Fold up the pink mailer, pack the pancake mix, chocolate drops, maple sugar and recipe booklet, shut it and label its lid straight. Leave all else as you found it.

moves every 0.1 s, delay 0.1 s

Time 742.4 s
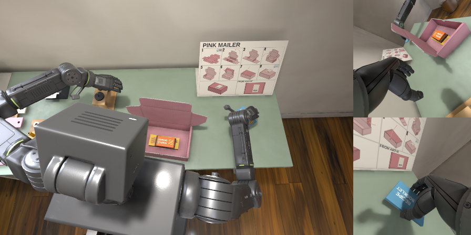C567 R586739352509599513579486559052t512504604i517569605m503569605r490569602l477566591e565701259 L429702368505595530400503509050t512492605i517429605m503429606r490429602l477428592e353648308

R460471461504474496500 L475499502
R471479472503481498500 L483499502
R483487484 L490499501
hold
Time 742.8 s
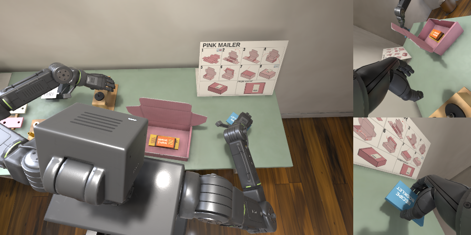C567 R574730340509598520560479577052t512504604i517569605m503569605r490569602l477566591e572694239 L421702369505595531400503509050t512492605i517429605m503429606r490429602l477428592e351646304

R497498497500498500500
Rt499524497i500488498r500497500 L500500499
hold
hold
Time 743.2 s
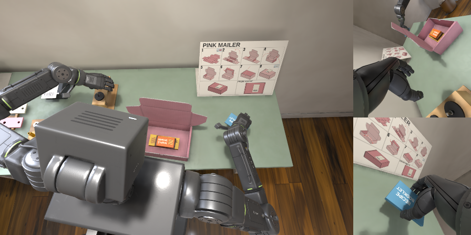C567 R573729340508598520558479579052t512504604i517569605m503569605r489570602l477566591e572694238 L421702369505595530400502509050t512492605i517429605m503429606r490429602l477428592e351646304

hold
hold
hold
L501499499
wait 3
B499500500
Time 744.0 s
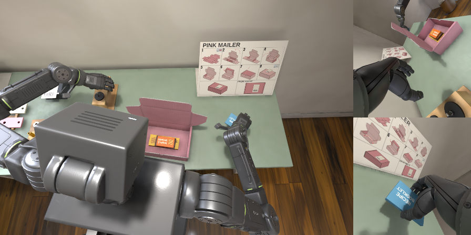C567 R573729340508598520558479579052t511504604i517569605m503570605r489570602l477566591e572694238 L421702369505595530400502509050t512492605i517429605m503429606r490429602l477428592e351646304

B491497502
B476492505
B461487509
B453485510
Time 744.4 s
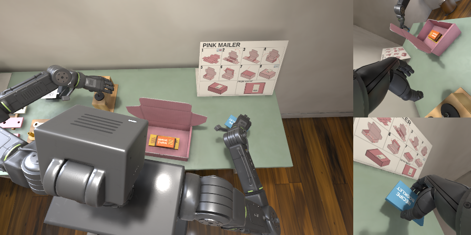C567 R572730336508598519558480579052t511504604i517569605m503570605r489570602l477566591e573694234 L421703365505595530400503508050t512492605i517429605m503429606r490429602l477428592e351645299

B454485510
B463488508
B478493505
hold
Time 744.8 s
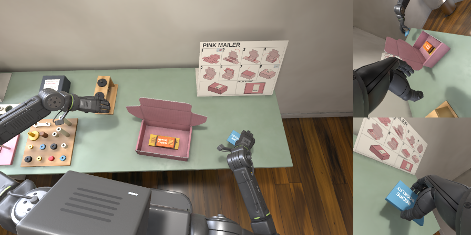C567 R573728317508597521556478580052t511504604i517569605m503570605r489570602l477566591e576694219 L421701341504595532400502506050t512492605i517429605m503429606r490429602l477428592e352646277

hold
Rt501524497i500488499m501493499
hold
hold
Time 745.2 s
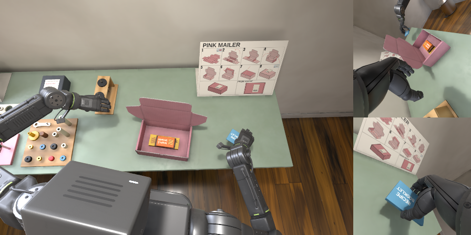C567 R573730320508598520555479581052t511504604i518569605m503570605r489570602l477566591e576694217 L420703344504595530400503505050t512492605i517429605m503429606r490429602l477428592e352646276

hold
hold
hold
hold
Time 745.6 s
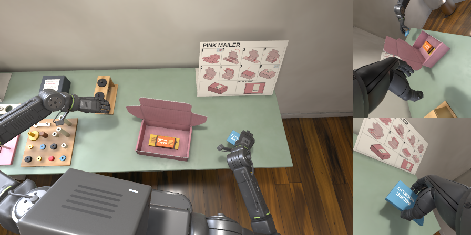C567 R573729318508598520555479581052t512505604i518569605m503570605r489570602l477566591e576694217 L421702342504595531400502505050t512492605i517429605m503429606r490429602l477428592e352646275

hold
R500499498 L500499497
hold
hold
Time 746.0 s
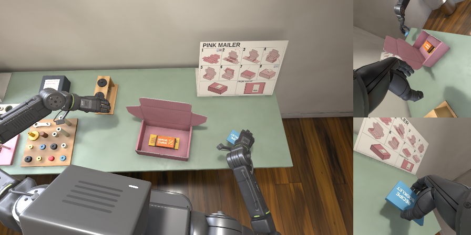C567 R573729319508598520555479581052t512505604i518569605m503570605r489570602l477566591e576694217 L420702343504595531400502505050t512492605i517429605m503429606r490429602l477428592e352646275

R481499498501498500500t502523498
R461499497502496500500
R437498495503494499500
R423497494503493499500e466524504
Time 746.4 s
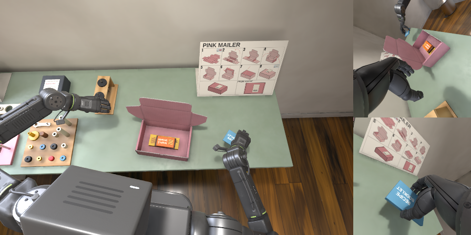C567 R567729319507597521554478582052t513505604i518569605m503570605r489570602l477566591e574695217 L421702343504595531400502505050t512492605i517429605m503429606r490429602l477428592e352646275

R415496495503490499500e464525509
R412495498501487499500e465523515
R411493502497481499500
R412491506494477498500e462521531
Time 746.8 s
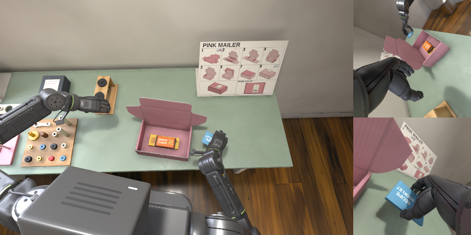C567 R541728318507597524544475586052t513505604i518569605m504570605r489570602l477566591e564703219 L420702343504595531400502505050t512492605i517429605m503429606r490429602l477428592e352646275

R412494508493476498500e443524527
R413499509493479497500e423524520
R412507510495484497500e418520517
R414512509497489498500
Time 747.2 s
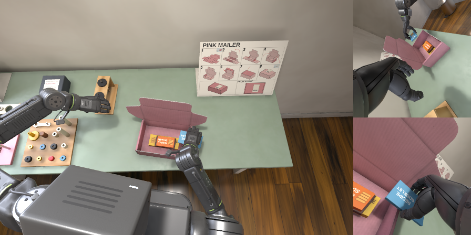C567 R513727320505598518522481596052t513505604i518569605m504570605r489570602l477566591e548710227 L420702343504595531400502505050t512492605i517429605m503429606r490429602l477428592e352646275

R426513508498493499500t500523497m500493499
R444513506497496500500
R465518504492498502500
R482524502487499505500
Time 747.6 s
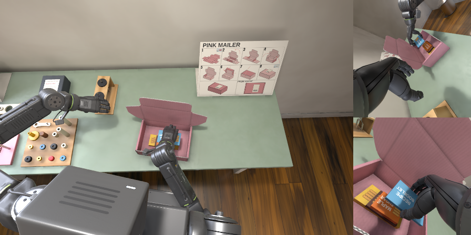C567 R491731323505599515514484598052t513505604i518570605m503570605r489570602l477566591e527713232 L420702343504595531400503505050t512492605i517429605m503429606r490429602l477428592e352646275

R493531501488499505500
R498535500491500504500e504499508
R500531500495500502500e508500506
R501523499e508500504
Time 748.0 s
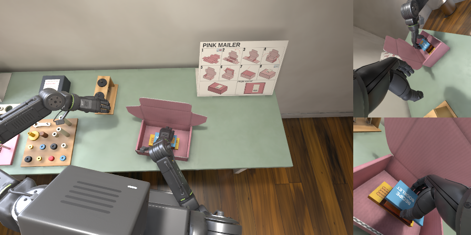C567 R487742323501600503514497599052t513505604i518570605m503570605r489570602l477566591e524713236 L420702343504595531400502505050t512492605i517429605m503429606r490429602l477428592e352646275

R501513499
Rt499523498
hold
hold
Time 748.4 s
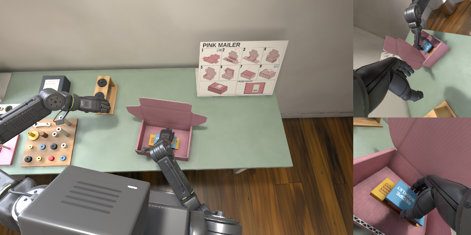C567 R487746323501600502514498599052t512504604i518570605m503570605r489570602l477566591e525713236 L420702343504595531400502505050t512492605i517429605m503429606r490429602l477428592e352646275

Rt499518499i500491500m500495499r500498500 L501500507495496496500
Rt500506500i500497500m500498500r500499500 L502502515491491491500
R501499499t501500500i500501500m500501500r500501500l500501500 L502503524485486485500
R501496499t500499500i500501500m500501500r500501500l500502500 L502505529482483481500
